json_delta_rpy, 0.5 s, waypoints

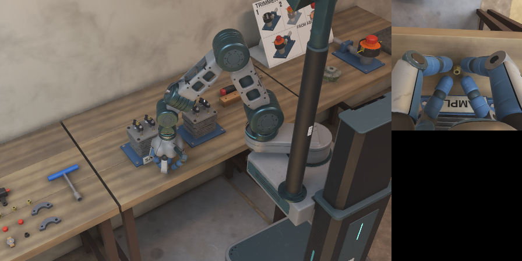R 303 423 846, 11 1 -99, 61 79 7, 25, tips 0 -22 157, 21 0 157, 0 22 159, -22 0 159. Base. Camera -764 876 2018, 66 -35 -66, -49 -87 -2

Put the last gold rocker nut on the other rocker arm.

{"arm": {"position": {"x": 2.9, "y": 0.4, "z": 17.8}, "rotation": {"roll": -0.5, "pitch": 5.8, "yaw": -0.1}, "grip": 0.18, "thumb": {"thumb_x": 0.0, "thumb_y": -1.6, "thumb_z": 0.0}, "index": {"index_x": 3.2, "index_y": 0.0, "index_z": 0.0}, "middle": {"middle_x": 0.0, "middle_y": 1.4, "middle_z": -1.2}, "ring": {"ring_x": -2.5, "ring_y": 0.0, "ring_z": -0.7}}, "base": {"forward": 0.3, "left": 0.0, "turn_left": 0.0}}
